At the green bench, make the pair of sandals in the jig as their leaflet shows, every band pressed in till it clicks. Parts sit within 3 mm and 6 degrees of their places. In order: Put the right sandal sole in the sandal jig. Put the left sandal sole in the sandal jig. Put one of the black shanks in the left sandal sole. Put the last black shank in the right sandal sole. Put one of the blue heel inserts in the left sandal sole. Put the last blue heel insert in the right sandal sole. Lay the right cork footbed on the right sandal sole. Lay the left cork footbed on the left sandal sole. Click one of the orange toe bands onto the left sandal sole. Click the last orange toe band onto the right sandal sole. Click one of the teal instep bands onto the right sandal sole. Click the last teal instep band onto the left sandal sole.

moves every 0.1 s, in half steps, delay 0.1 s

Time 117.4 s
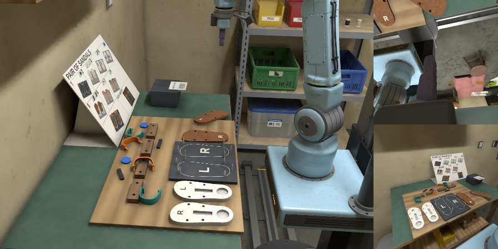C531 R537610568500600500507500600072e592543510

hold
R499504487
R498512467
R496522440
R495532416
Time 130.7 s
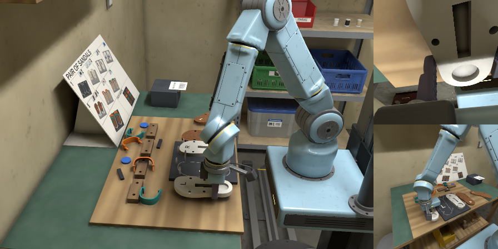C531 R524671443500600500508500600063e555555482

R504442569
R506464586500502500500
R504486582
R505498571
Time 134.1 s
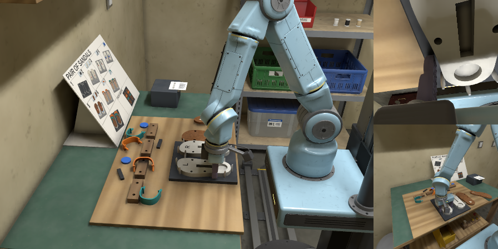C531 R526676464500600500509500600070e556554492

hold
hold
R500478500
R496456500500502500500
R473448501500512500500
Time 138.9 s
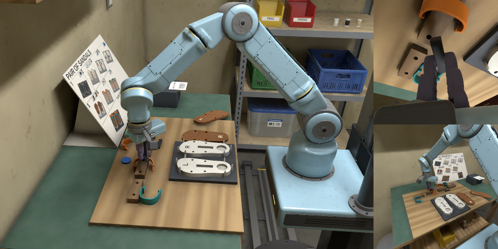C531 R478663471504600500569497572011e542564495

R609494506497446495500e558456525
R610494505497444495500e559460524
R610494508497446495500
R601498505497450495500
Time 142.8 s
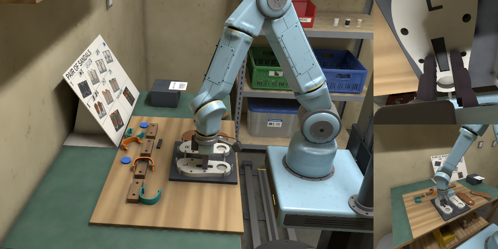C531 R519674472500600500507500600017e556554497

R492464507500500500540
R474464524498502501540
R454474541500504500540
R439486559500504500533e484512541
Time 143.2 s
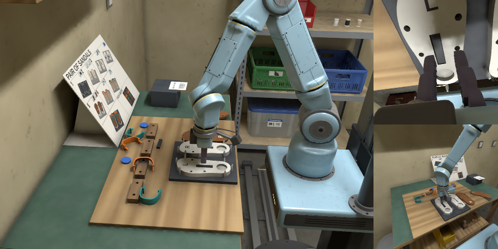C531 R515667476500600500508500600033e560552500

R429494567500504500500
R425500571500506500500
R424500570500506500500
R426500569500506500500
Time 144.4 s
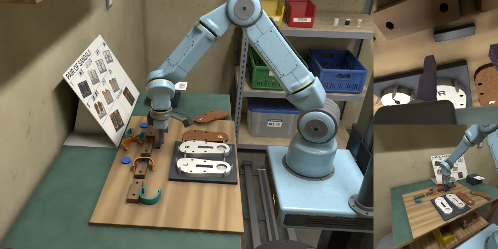C531 R485673505500600500515500599059e544566517

hold
R488514500
R479526500500500500495
R480530502
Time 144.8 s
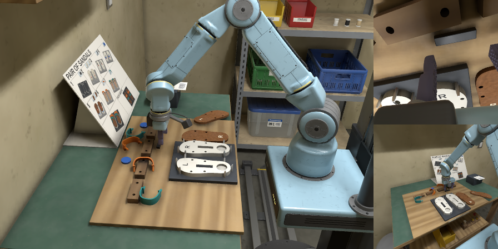C531 R483676505500600500515500599058e541568517

R490524503
R497514504
hold
hold
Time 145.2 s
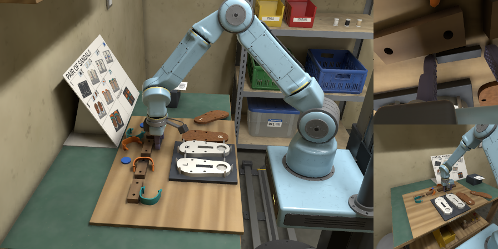C531 R482679506500600500515500599054e539571517

R500500500500500500483
hold
hold
hold
hold
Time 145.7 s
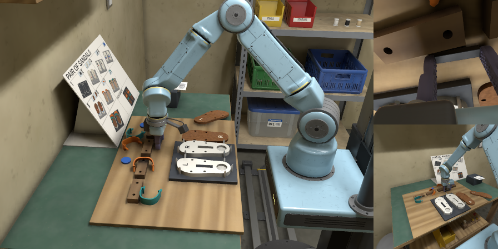C531 R482679506500600500515500599049e539571517

hold
hold
hold
R500478500
R502456499500504500500
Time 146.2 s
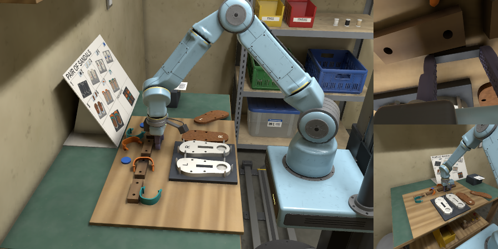C531 R482678506500600500515500599049e540570517

R512438498500518500500
R527438494500532500500e547460490
R542450493500550500500
R552470494499564498500
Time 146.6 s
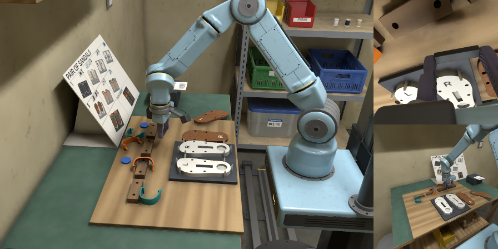C531 R487665505500600500538500592049e549562514

R552484491499570498500
R555492492500570500500
R557494491500572500500
R557494491500572500500
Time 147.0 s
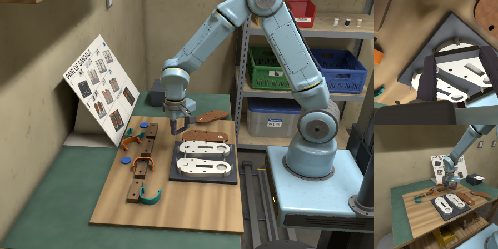C531 R499663503500600500580500560049e558555507

R557494491500574500500
R554496490499570498500
R549500493499562498500
R541506496500552500500
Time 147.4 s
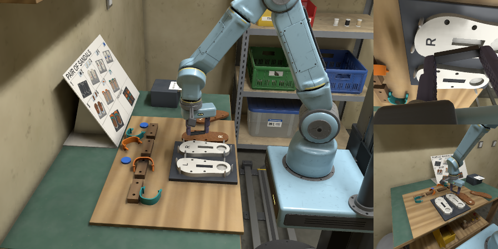C531 R510662501500600500599500512049e565550501

R529518495500538500500
R519532496500524500500
R506534499
R502528499499502498500
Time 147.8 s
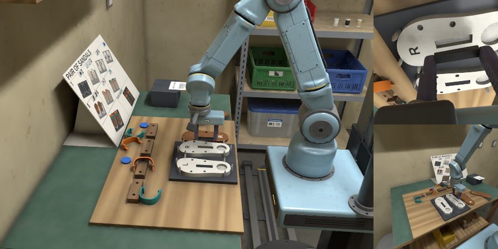C531 R515668500500600500600500492049e564550500

R500520500
R500512500
R500506500
R500502500
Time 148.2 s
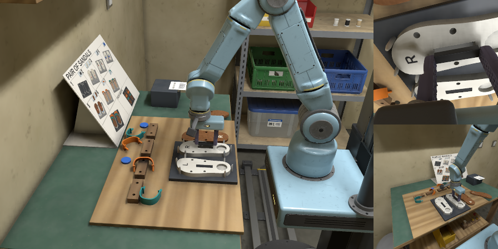C531 R515671500500600500600500492049e561552500

hold
hold
R499502498500502500500
R499506498
R499508498
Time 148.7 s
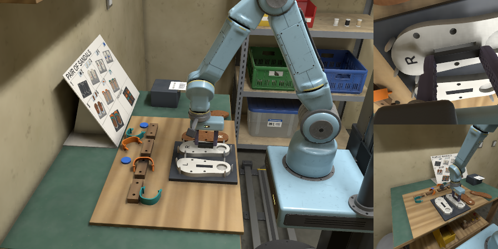C531 R515671500500600500600500491049e561552500

R500508500
R500506500
R500504500
R500504500
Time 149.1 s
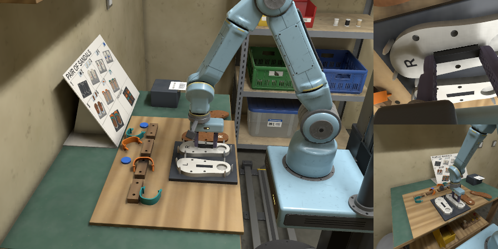C531 R515673500500600500600500492049e559553500

hold
R500504500
hold
R500502500
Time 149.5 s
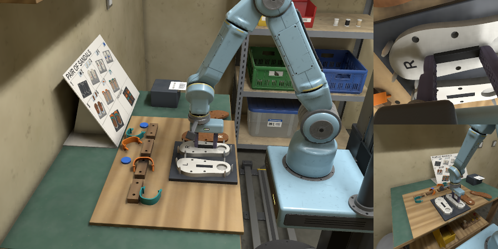C531 R515673500500600500600500492049e559553500

hold
hold
R500500500502500499510
R500500500502500499506
hold
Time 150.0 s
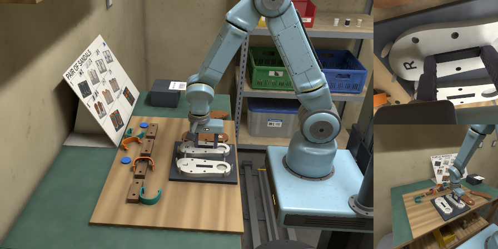C531 R515673500501600500600499492055e559553500

hold
R498500501
hold
hold
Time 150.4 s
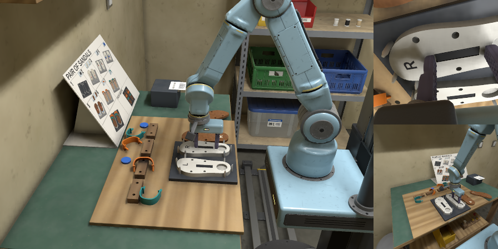C531 R515673500501600500600499492055e558553500

hold
R496480497
R488462495500496500488e526488506
R462462489499486503500e508496507
R433476482500474500500e479510503
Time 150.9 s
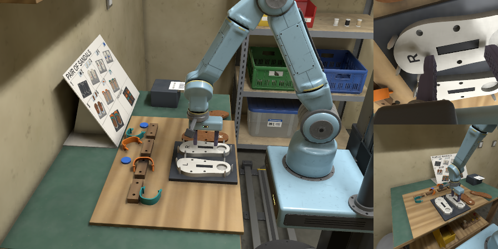C531 R511667499500600500600500496043e561552501

R412490473500466500500
R406498470500464500500
R400500469500462500500
R398500470500462500500
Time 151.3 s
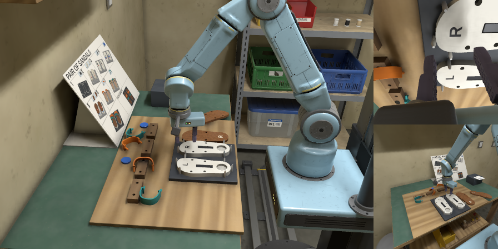C531 R494666494501600500598499519043e550559501

R401498470498462501500
R400500469499460503500
R400502469501460502500
R405504473501464502500
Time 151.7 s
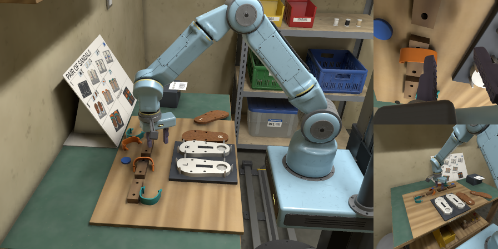C531 R472666487500600500588500547043e536570500

R420516476498470501500
R439528481498476501500
R465534490501486502500e467540502
R486528496
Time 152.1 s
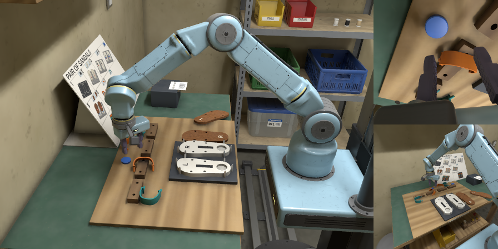C531 R456670483500600500577500564043e526581499

R497514499
R500506500
hold
hold
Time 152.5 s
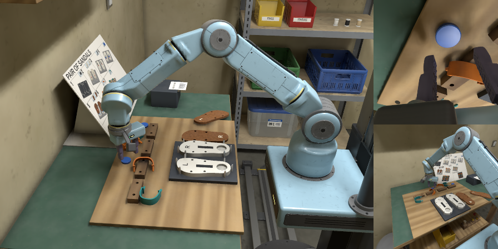C531 R455673483500600500576500565043e525582499

hold
R492512507
R487526514500498500494
R490532515
R498526508
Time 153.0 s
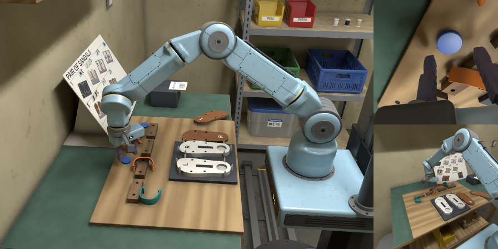C531 R454677485500600500576500565037e523585500

hold
R501504502
hold
R500500500500500500483
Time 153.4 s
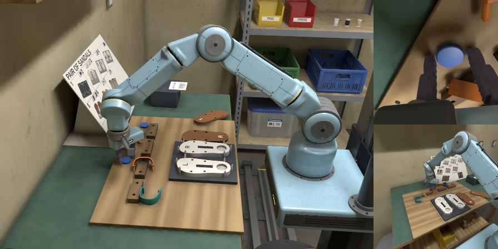C531 R454679485500600500576500565037e522586500

hold
hold
hold
hold
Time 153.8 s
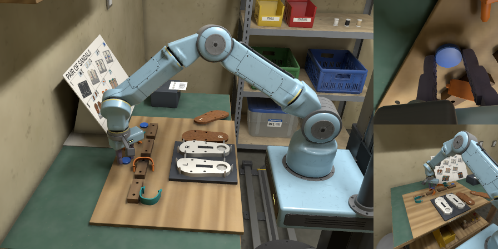C531 R454679485500600500576500565030e522586500

hold
hold
hold
R500480500
R504458500
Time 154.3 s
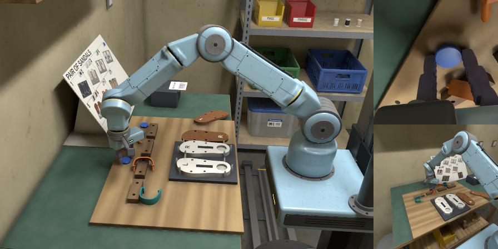C531 R454678485500600500576500565030e523585500

R527438494
R551436490
R577448487
R594470484
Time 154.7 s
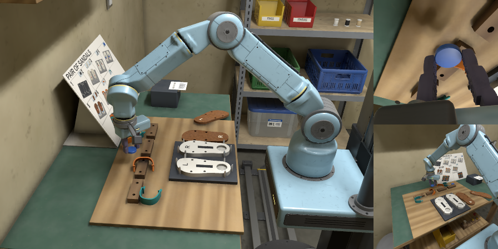C531 R464665483499600500576500565030e533573500

R604486481
R607492479
R608496481501502497500e564450496
R607496482
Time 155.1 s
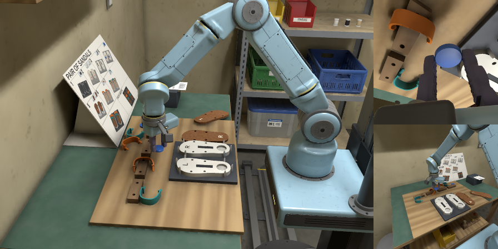C531 R487663479500600501576500565030e547560498

R604496481
R606496480
R606496480
R604496481
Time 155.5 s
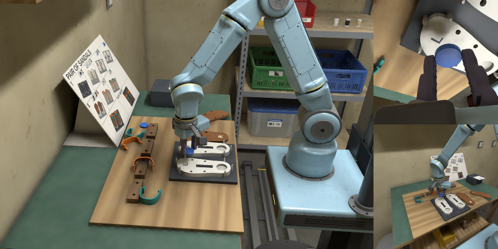C531 R510662474500600501576500565030e562551495

R596498483
R584506486
R560520489
R535532492
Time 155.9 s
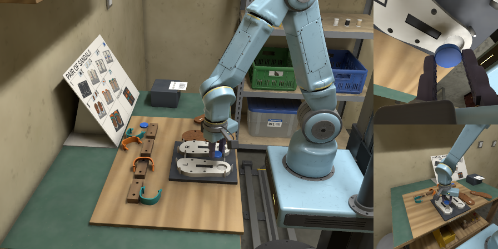C531 R527664471500600501576500565030e572547492

R512534498
R504528500
R500518500
R500514500
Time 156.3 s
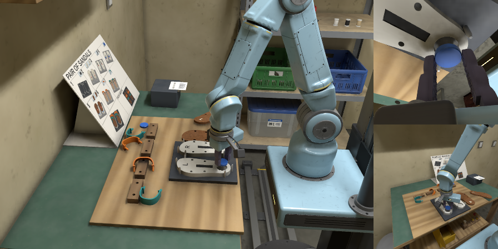C531 R529670470500600500576499565030e567549491

hold
hold
hold
R500504500499500503500
R499506498
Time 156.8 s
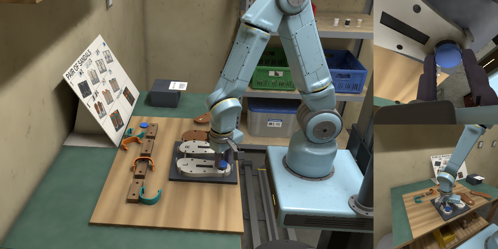C531 R529671471500600500576500565030e566549490

R499506498
R498506501
R500506500
R500506500
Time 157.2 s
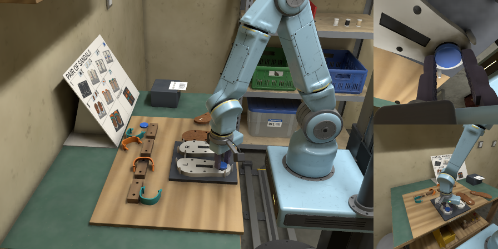C531 R529672471499600500576500565030e565550490

R500504500
R500504500
R500504500
hold
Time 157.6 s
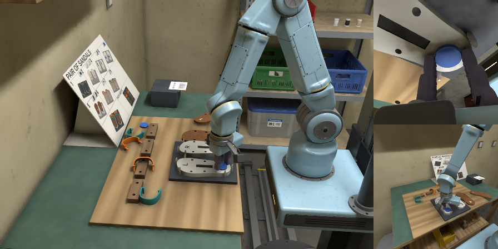C531 R529673470499600500576501565030e564550489

hold
hold
R500500500500500500510
R500500500500500500507
hold
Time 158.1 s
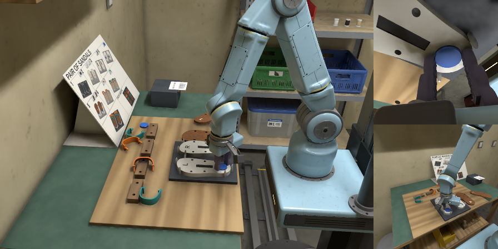C531 R529674470499600500576501565034e564550489

hold
R499500498
hold
R497500499
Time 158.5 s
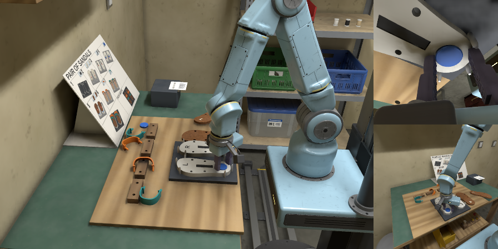C531 R529674470499600500576501565037e564550489

hold
hold
hold
R499480503
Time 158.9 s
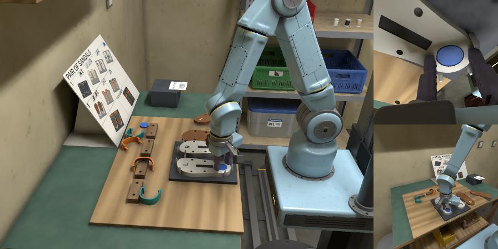C531 R529674470499600500576500565037e563551489

R491462509500500500506
R469462531
R445476553
R430490571e475512546
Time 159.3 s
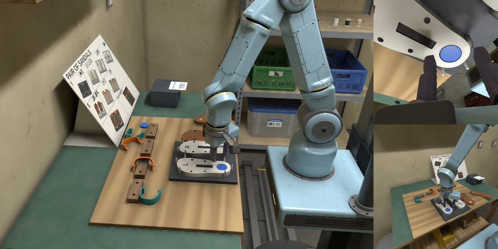C531 R522666477499600500576500565043e567549494

R424498577500498500500
R421500580
R421500580
R421498580
